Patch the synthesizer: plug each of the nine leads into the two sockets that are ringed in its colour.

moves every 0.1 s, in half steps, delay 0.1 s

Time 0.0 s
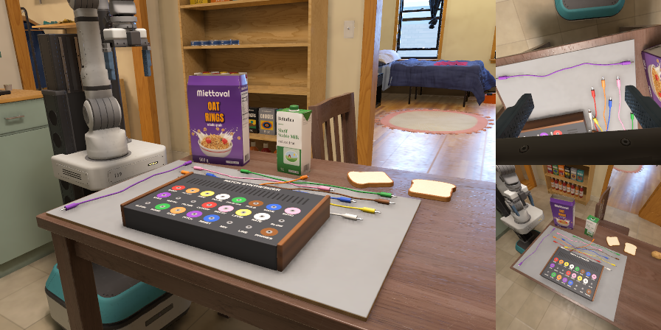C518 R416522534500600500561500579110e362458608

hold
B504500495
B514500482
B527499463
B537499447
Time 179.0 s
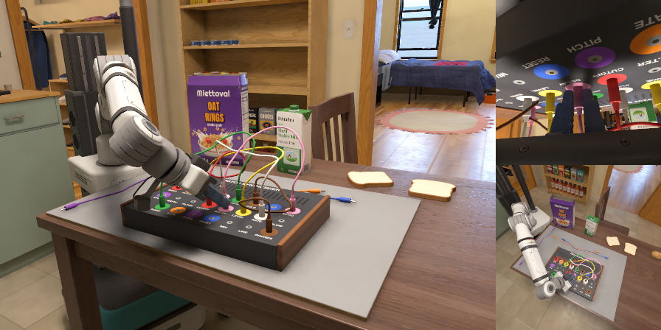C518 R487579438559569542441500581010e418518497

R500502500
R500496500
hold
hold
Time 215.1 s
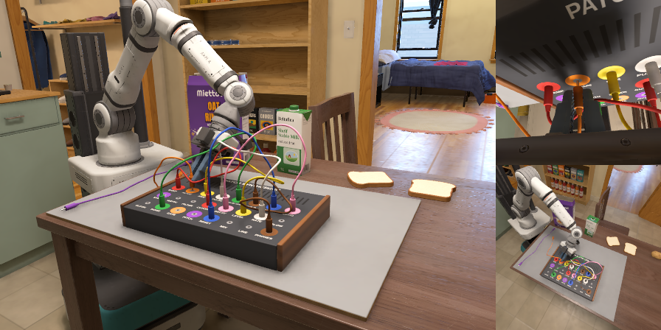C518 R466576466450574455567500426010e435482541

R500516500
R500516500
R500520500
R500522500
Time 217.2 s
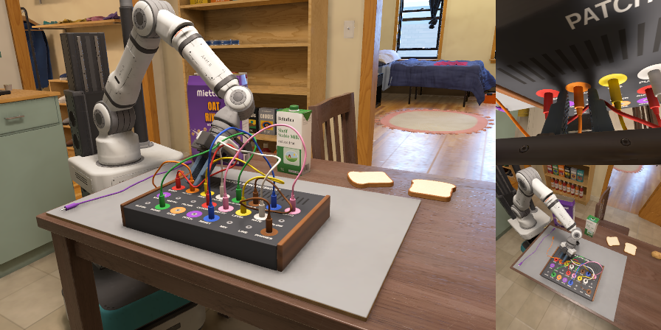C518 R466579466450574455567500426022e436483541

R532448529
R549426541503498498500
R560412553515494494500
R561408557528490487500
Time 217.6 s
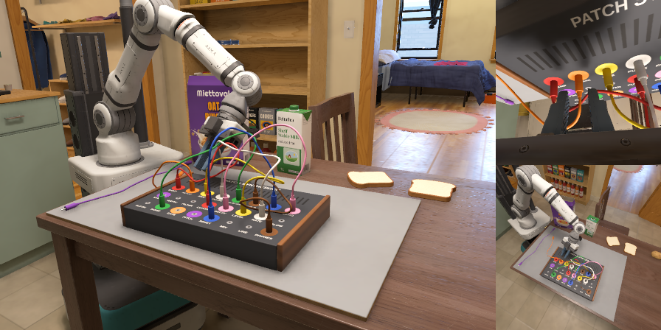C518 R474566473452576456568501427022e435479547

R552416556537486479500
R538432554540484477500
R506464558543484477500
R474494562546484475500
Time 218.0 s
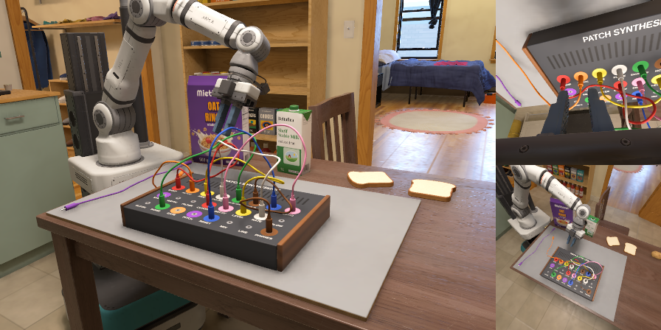C518 R483551484465589472575508434022e430474551

R450518563551482471500
R439530561557480469500
R436538561560478470500
R436542558559478468500
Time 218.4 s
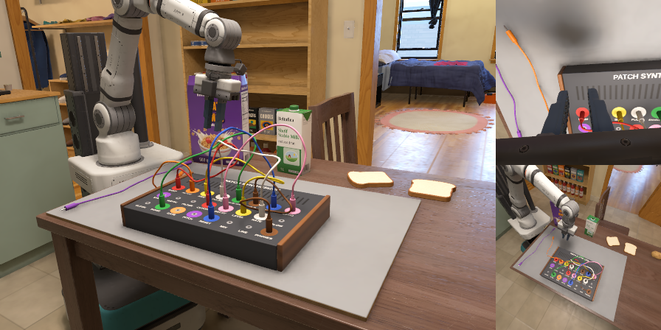C518 R473554499489599510587515453022e414467553

R437548555559478468500
R435556554558478471500
R434566552557480472500
R433572551552482473500
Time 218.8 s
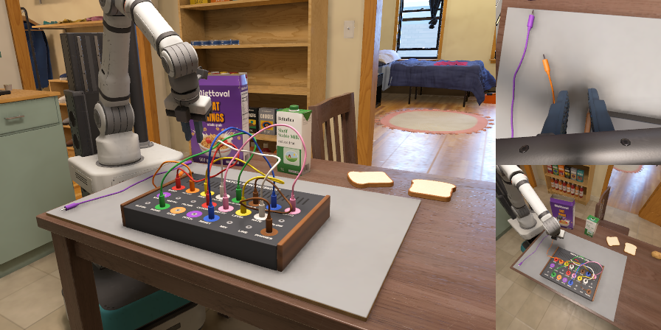C518 R459565511505586550596510474022e410469545

R435572547539484478500
R446568541526488485500
R468550527514494492500
R487534510508496497500
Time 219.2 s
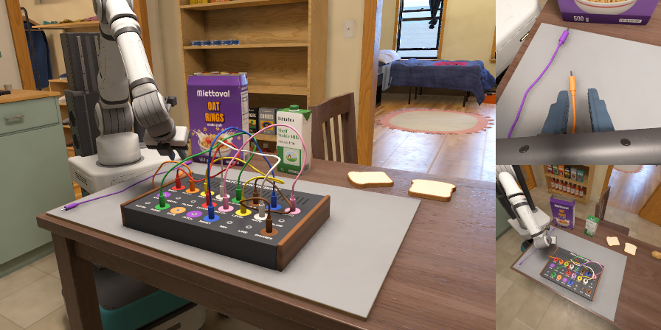C518 R448579520510569571599501485022e410473535

R497516502
hold
hold
hold
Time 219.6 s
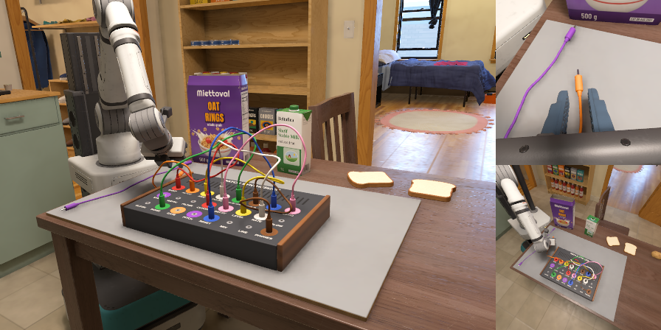C518 R446583521510567574599500487022e411475532

R503510510
R504520522
R504528529
R504530532498500501500
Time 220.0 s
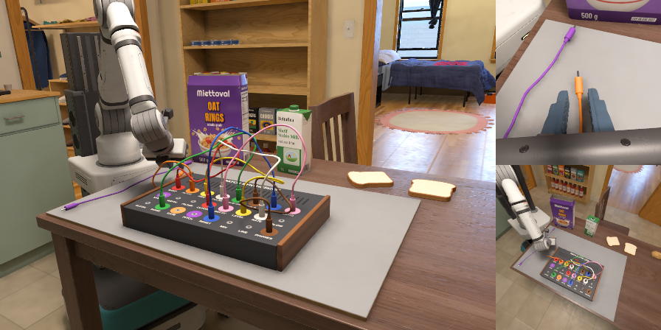C518 R446586524510567574599500487022e412476532

R503528528
R502522519
R501516512
R502510509
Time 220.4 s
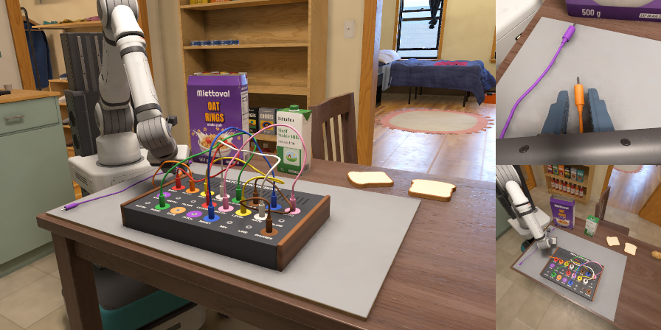C518 R447592529509567573599500487022e414477532

R501506504
hold
hold
R500500500500500500478
hold
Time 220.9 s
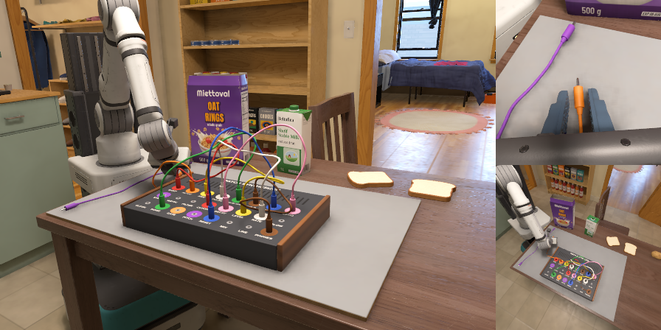C518 R447593530510567573599500487022e415477531

hold
hold
hold
hold
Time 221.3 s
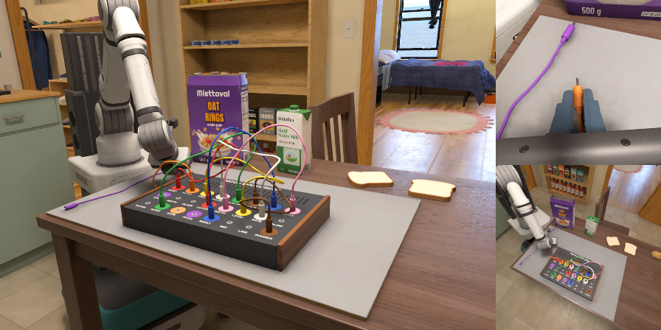C518 R447593530510567573599500487010e415477531

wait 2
R498490494
R495474484
R495448464496494495500
R494426442492488489500
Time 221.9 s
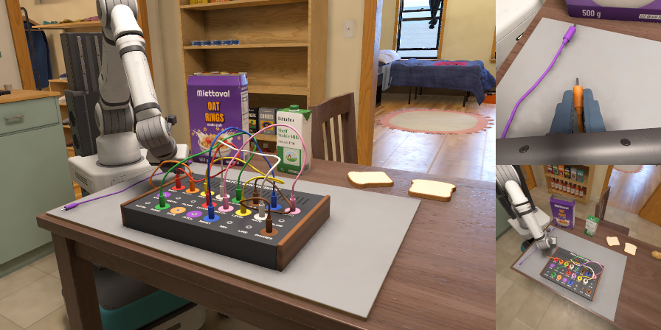C518 R447587526509568573599499488010e412475533

R491414429488480481500
R488410421486474475500
R483418415483468470500
R475428411477464467500
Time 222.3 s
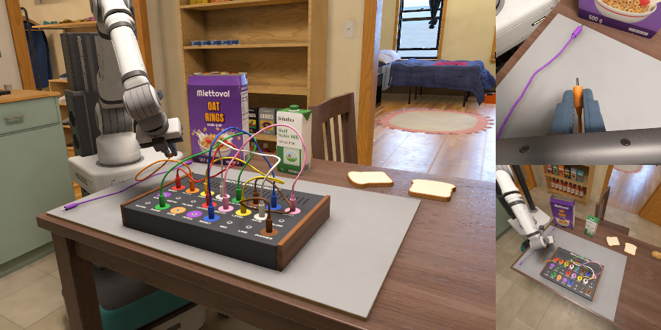C518 R444569509509574567598481508010e406471537

R471436412475460464500
R472442416474458462500
R473446418473456460500
R476450418473456460500
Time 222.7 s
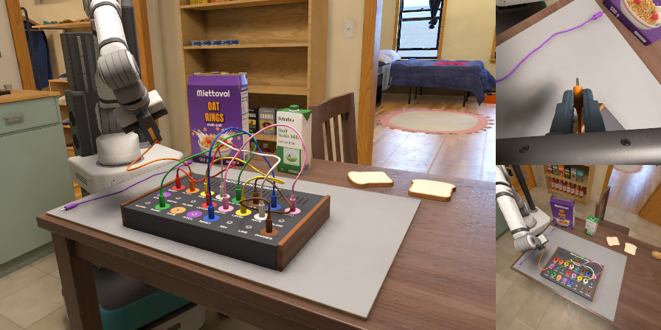C518 R439557493512582557585462537010e402470538

R481454419474456459500
R487460417474456459500
R495464416471456459500
R501468414471456459500
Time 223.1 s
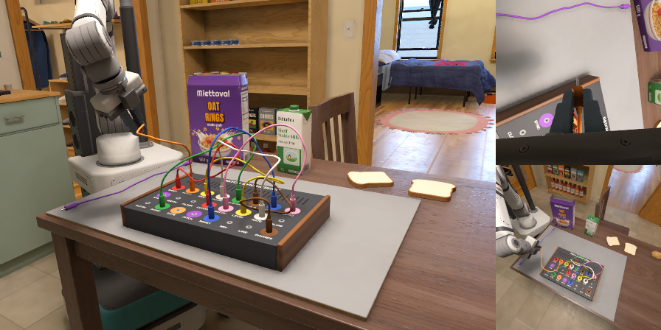C518 R435547475521587546553451569010e398471534

R505476414471456459500
R509486413473456458500
R513494410473456458500
R516502408473456460500
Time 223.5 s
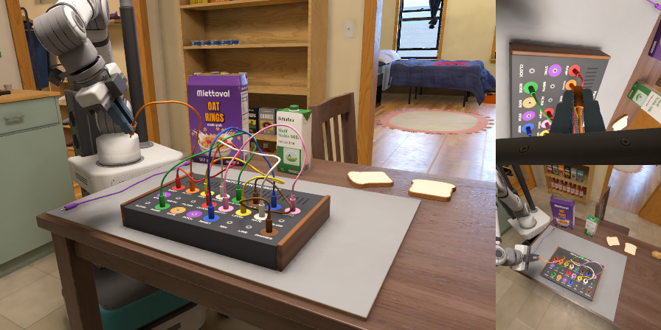C518 R437542454536586537505459591010e397479521

R517514407473458460500
R523526408475460461500
R527534412478464464500
R532542426480470470500
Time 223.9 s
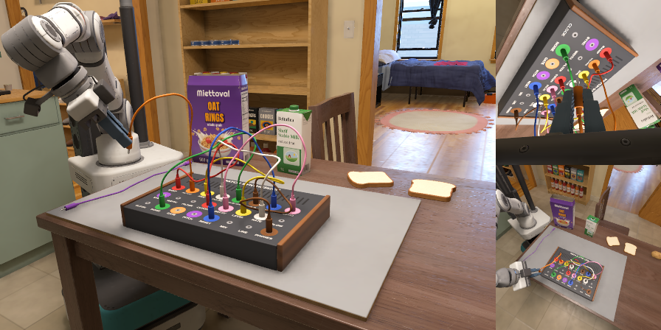C518 R442547434549580535467479592010e397497504

R542554469484474475500
R551568511486478478500
R558576534488484484500
R558576537492488489500
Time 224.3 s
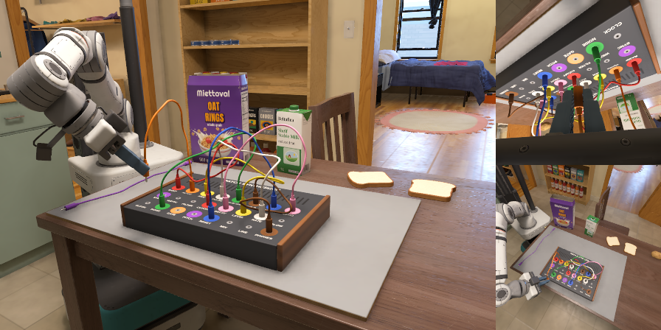C518 R452561433556575536450496587010e401502501

R548564531495494494500
R534546522
R521524514
R512514506
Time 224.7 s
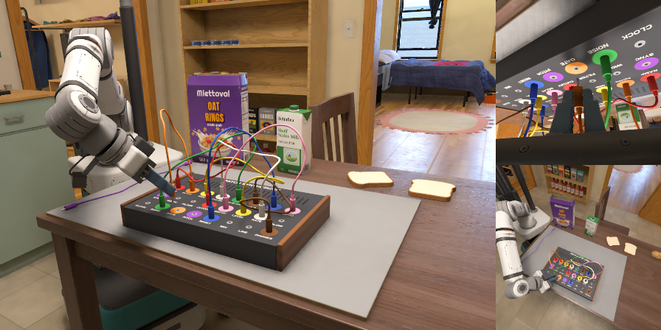C518 R461572438557574536448499585010e404502502

hold
R501500502
hold
hold
hold
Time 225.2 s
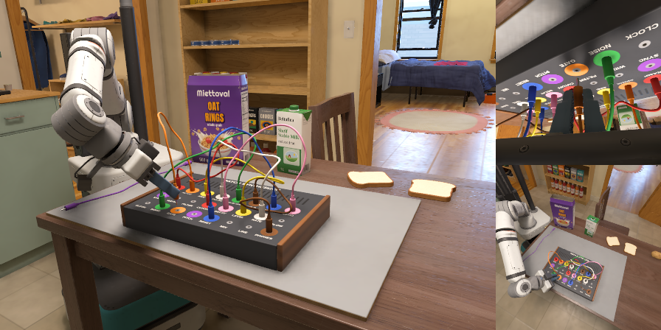C518 R461572438557574536448499585010e405502502

R500502500
R501504502
R501506502
R501508502
R500510500
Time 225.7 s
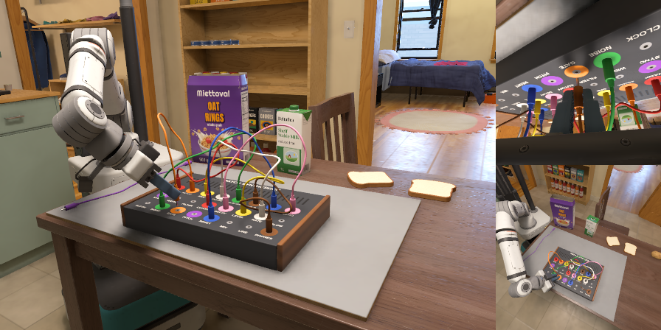C518 R461573438557574536448499585010e405502502

R500512500
R500510500
R500510500
R500512500
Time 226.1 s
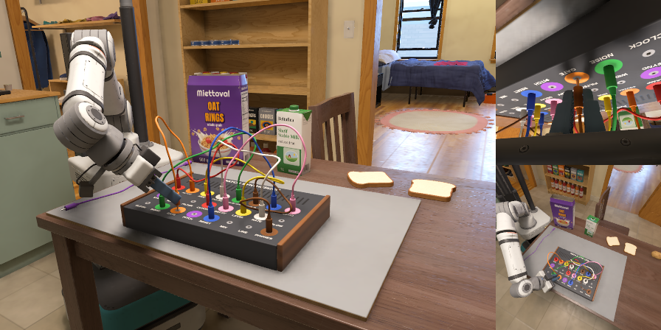C518 R462576438557574536448499585010e405503501

R498512501
R498514501
R498518501
R498518501
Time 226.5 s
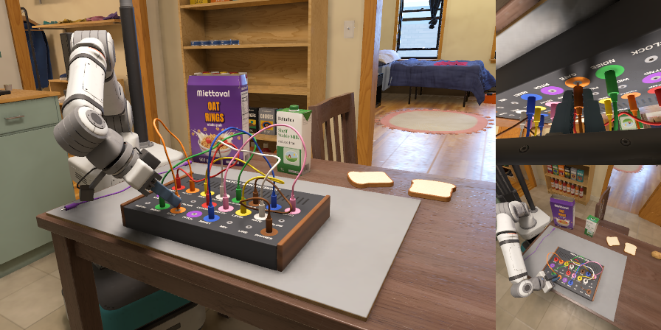C518 R462577438558573535448500585010e405503501

R498520501
R498524501
R498528501
R498530501
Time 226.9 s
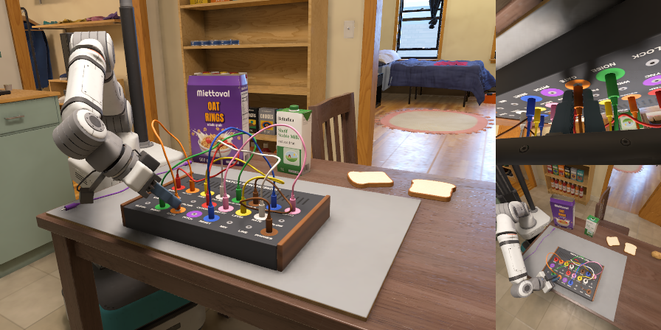C518 R462579438559573536448500585010e405504500

R498522501
R498518501
R498512501
R498508501
R498502501
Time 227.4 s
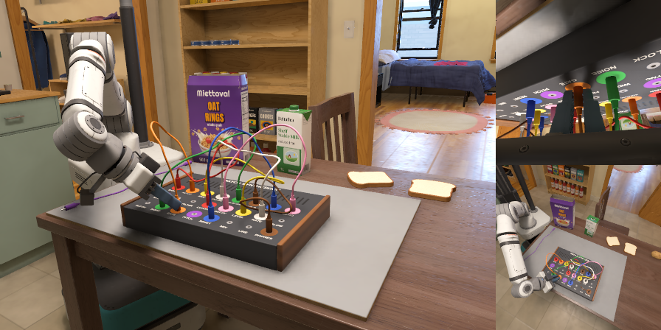C518 R462579438559573536448500585010e405504501

R498498501
R498496501
hold
hold
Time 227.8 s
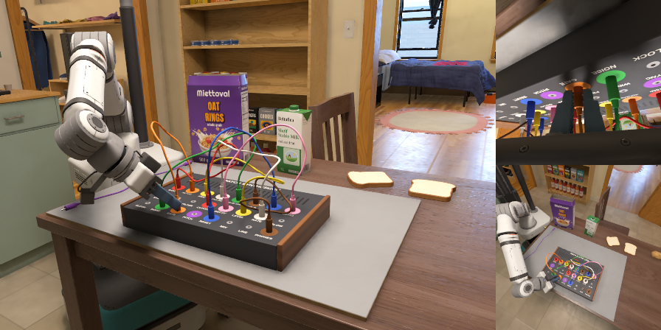C518 R462579438557574535448500585010e405504501

R498498501500498500512
R498500501
hold
hold
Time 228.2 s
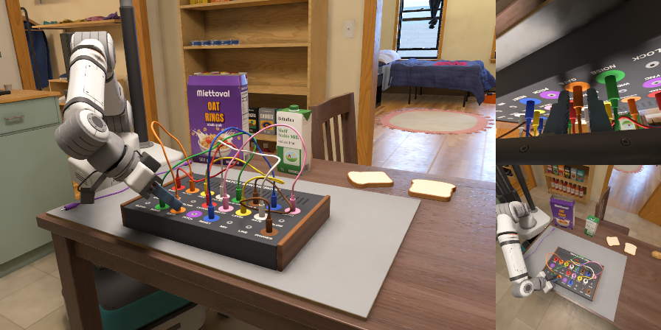C518 R461579438557574536447500585022e405504501

R492490496500502500500
R483474490
R463448478498500501500
R445428467495498506500
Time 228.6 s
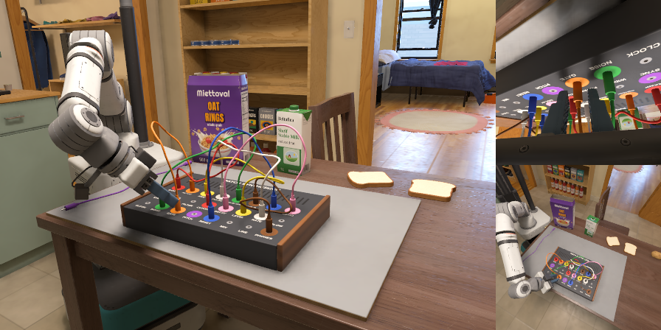C518 R459575437557574535448500585022e404503501

R430414457486498515500
R427408457481496524500
R428420471476492528500
R428440491473492533500
